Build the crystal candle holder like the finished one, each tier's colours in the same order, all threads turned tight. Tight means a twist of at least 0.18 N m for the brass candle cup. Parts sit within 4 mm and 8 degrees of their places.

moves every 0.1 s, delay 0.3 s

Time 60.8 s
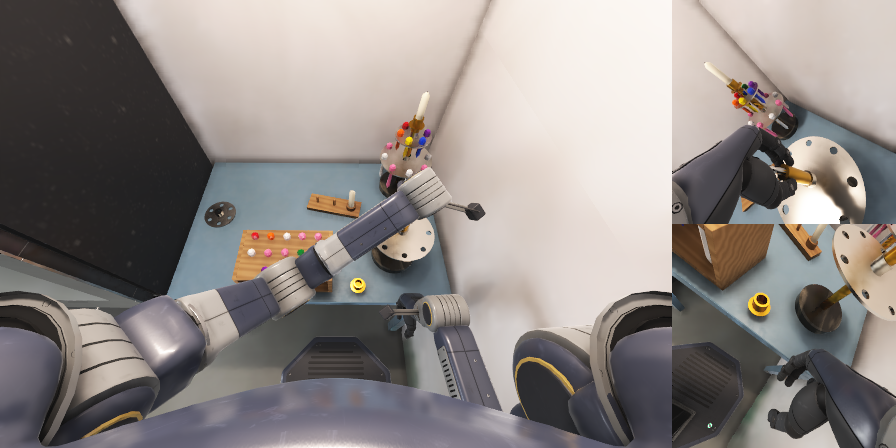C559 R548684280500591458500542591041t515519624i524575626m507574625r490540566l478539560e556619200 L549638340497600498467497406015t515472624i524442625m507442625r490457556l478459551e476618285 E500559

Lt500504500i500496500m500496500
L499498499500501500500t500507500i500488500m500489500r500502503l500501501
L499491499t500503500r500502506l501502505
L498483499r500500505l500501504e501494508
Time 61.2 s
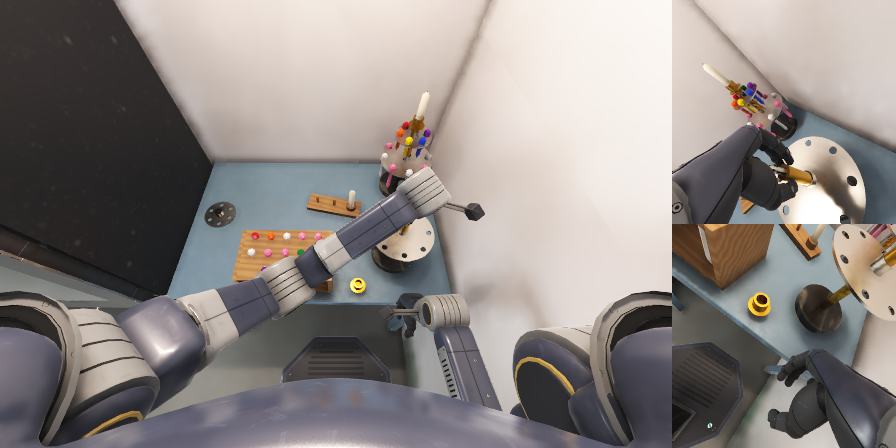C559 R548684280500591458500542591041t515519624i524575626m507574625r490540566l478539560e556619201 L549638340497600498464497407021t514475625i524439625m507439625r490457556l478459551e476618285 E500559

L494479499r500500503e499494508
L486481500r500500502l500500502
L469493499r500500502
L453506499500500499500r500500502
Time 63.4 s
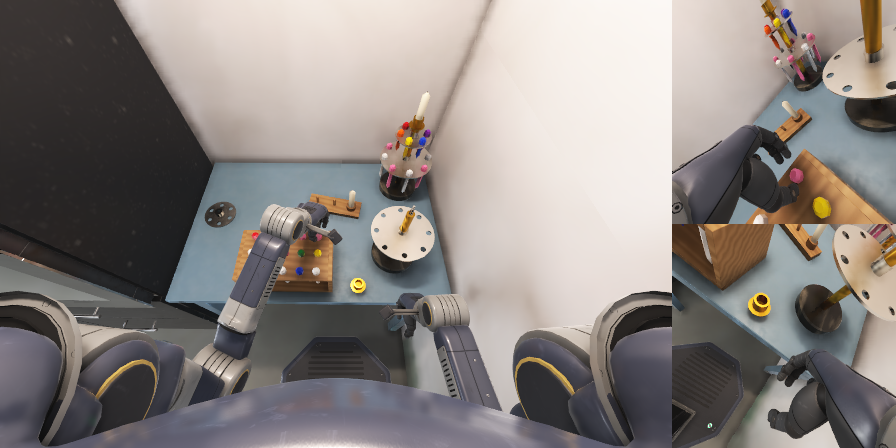C559 R548684280500591458500542591041t515519624i524575626m507574625r490540566l478539560e556619201 L487660340500600500466500406036t514479625i524428625m507429625r490460566l478461559e447635249 E500559

hold
L501500500
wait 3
L499506498t501497500i500501500m500501500
L498513498t501492499i499503500m500503499r500500499
L498514498t500498500i500501500m500501500r500499500
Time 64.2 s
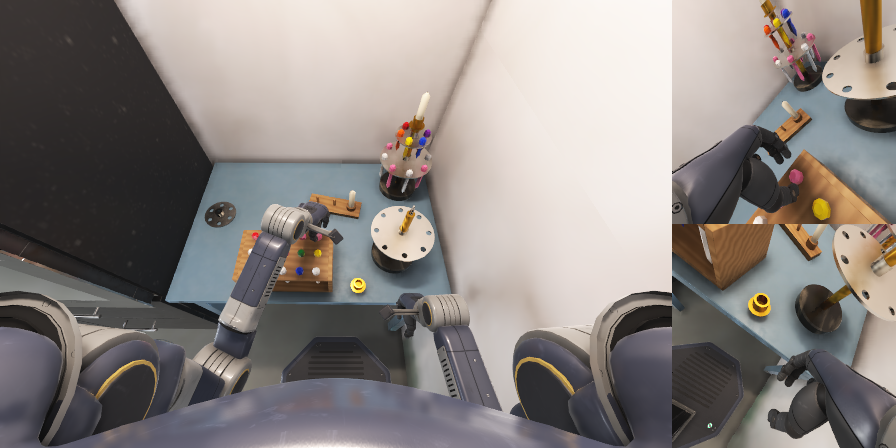C559 R548684280500591458500542591041t515519624i524575626m507574625r490540566l478539560e556619201 L487660340500600500466500406036t514479625i524428625m507429625r490460566l478461559e447635250 E500559

L499510499t500494499i500503500m500503500r500500499
L500505499t500501500m500501500r500500501
Lt500496499m500502499r500500499
L500500499t500502500m499500500r500500501
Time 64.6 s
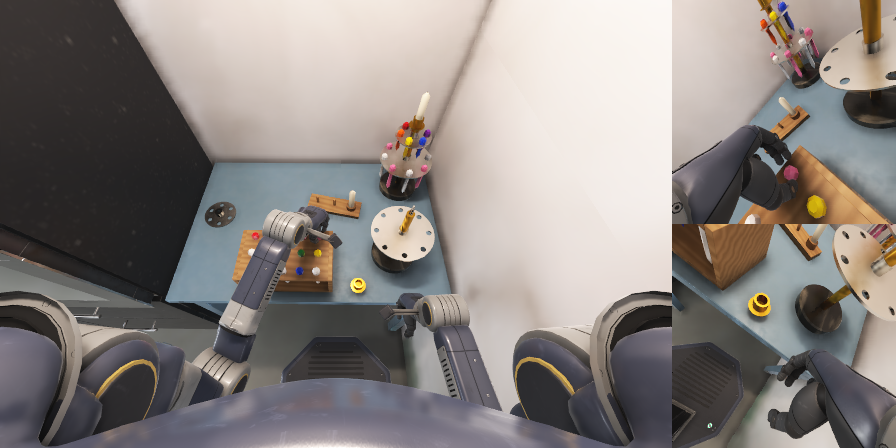C559 R548684280500591458500542591041t515519624i524575626m507574625r490540566l478539560e556619201 L487665340500600500466500406029t515474624i524430625m507430625r490460566l478461559e446635248 E500559

Lm500500501
Lt500499501i500504500m500503501
Li500505500m500505500
Lt500496500i500505500m500505500
Lt500495500i500505500m500505500
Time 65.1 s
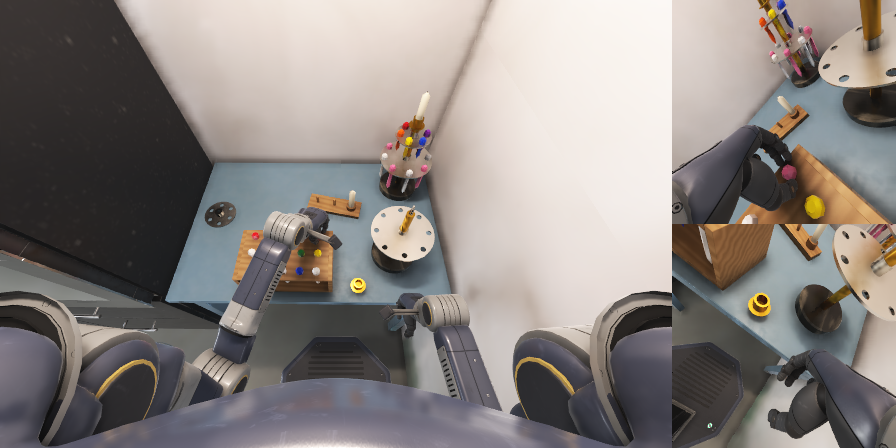C559 R548684280500591458500542591041t515519624i524575626m507574625r490540566l478539560e556619201 L487666340500600500466500406027t515473624i524432625m506432625r490460566l478461559e446635247 E500559

Li500505500m500505500
Lt500501500i500505500m500501500
Li500505500
Lt500494499i499501500m500503499r500500499
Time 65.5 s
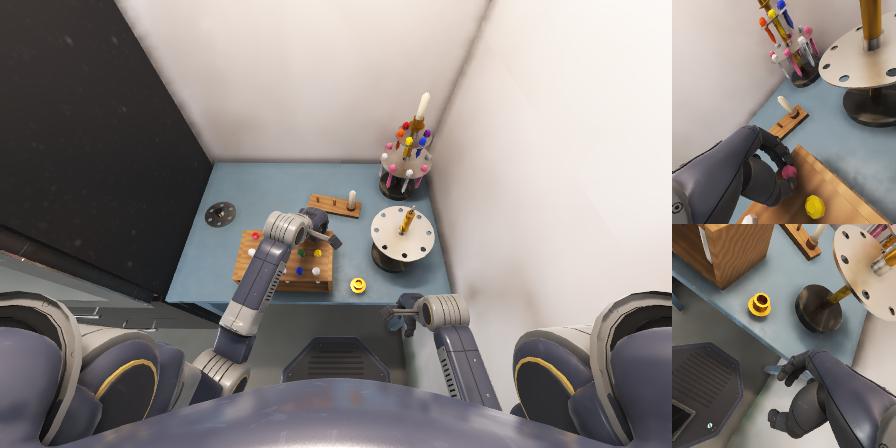C559 R548684280500591458500542591041t515519624i524575626m507574625r490540566l478539560e556619201 L487666340500600500466500406016t515469625i524439625m506438626r490460566l478461559e446635247 E500559

Lt501488497i499502498m500505498r500500497l501499498
hold
L500498499i499504498m500505498r500500497l501499497
L500491499r500500497
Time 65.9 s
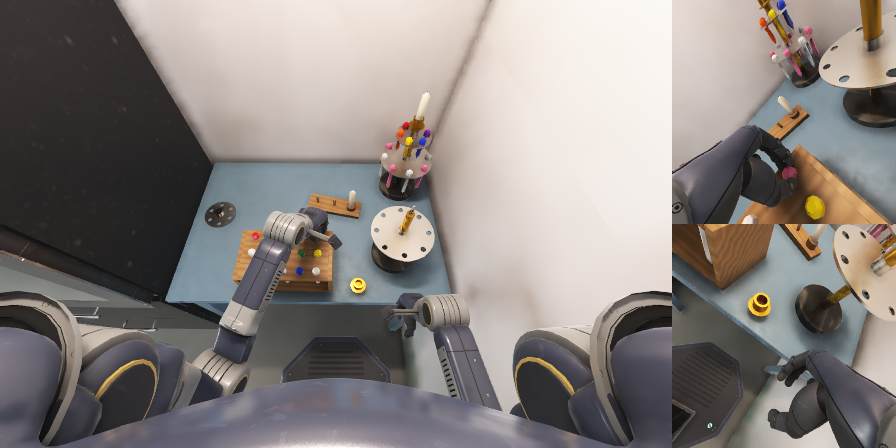C559 R548684280500591458500542591041t515519624i524575626m507574625r490540566l478539560e556619201 L487666340500600500466500406015t515470625i524441626m506439626r490460566l478461559e446635247 E500559

L500482499r500500497l500500498
L500471499m499506498r500500497l500500498
L500462500r500500497l500500498
L500459499t500495499l500499498
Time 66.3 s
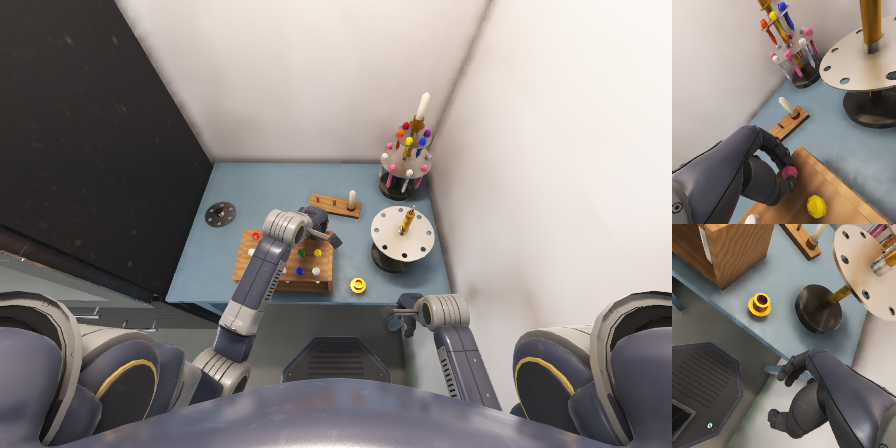C559 R548684280500591458500542591041t515519624i524575626m507574625r490540566l478539560e556619201 L487663339500600500466500406013t515468624i524441625m507439626r490460562l479460556e446635248 E500559

L500459499t500497499i500501500r500499497l500499498
L503462500t499503503i501500502m501502502r500500507l500501506
L504477500t499503503
L502493500t499501502i501502501m500503501
